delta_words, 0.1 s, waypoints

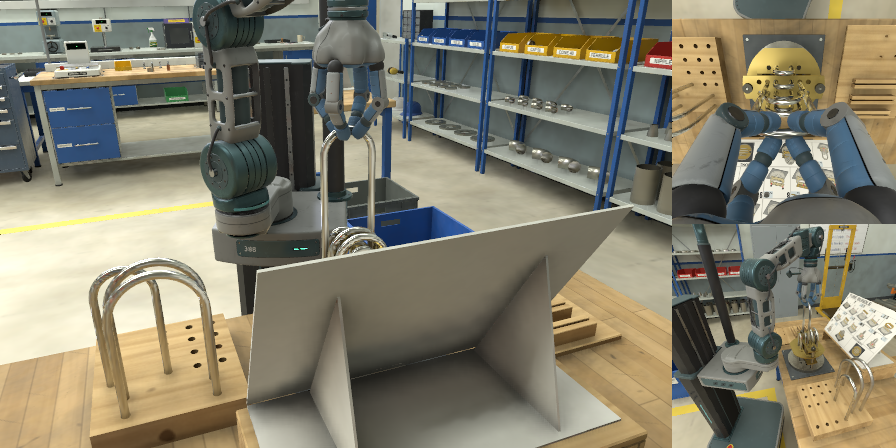R 16 176 842, 0 100 0, 91 1 -41, 15, tips 0 -18 156, 19 0 156, 0 16 157, -17 0 157. Base. Camera 561, -1 37 93, 100 2 0

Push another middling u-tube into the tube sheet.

R left 2 down 6 away 2 cw 1 close 15t501518490i474500484m502470480r526500484 B500500500
